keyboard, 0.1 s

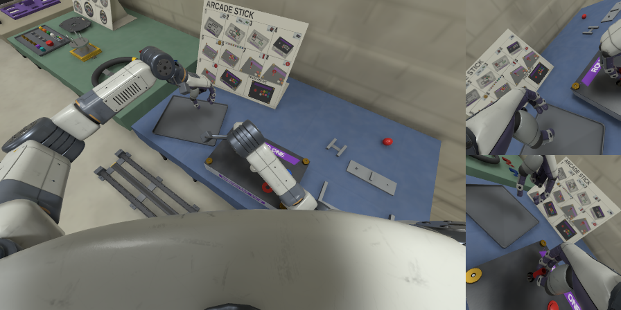R 22 535 330, 0 100 0, 6 0 100, 3, tips 15 37 124, 24 59 125, 6 52 125, -10 43 56, -22 42 51. L -111 485 488, 0 100 0, -80 0 -59, 38, tips 15 -20 125, 24 -73 126, 6 -73 125, -10 -40 66, -21 -39 60. Base. Head -3 62. Camera 648, 0 88 47, 100 0 0

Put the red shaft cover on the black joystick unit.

R> a1 f1 x3 thumb 0 -2 1 index 1 2 0 middle 0 2 0
